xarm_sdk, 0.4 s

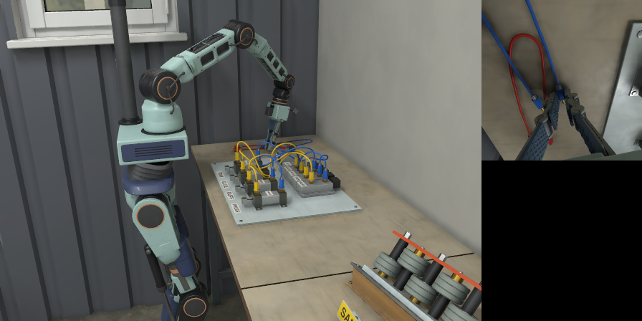R 483 300 875, -25 -6 -97, 21 -98 1, 13. Base. Camera -7 -1468 1454, 19 92 -33, 98 -21 -3
arm.set_servo_cartesian([483.4, 300.4, 874.9, 179.6, 14.8, 12.1])
arm.set_gripper_position(82)
base.move(0.0, 0.0, 0.0)

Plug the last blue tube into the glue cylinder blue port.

arm.set_servo_cartesian([481.9, 295.8, 888.9, 180.2, 15.1, -0.2])
arm.set_gripper_position(0)
base.move(0.0, -0.1, 0.0)
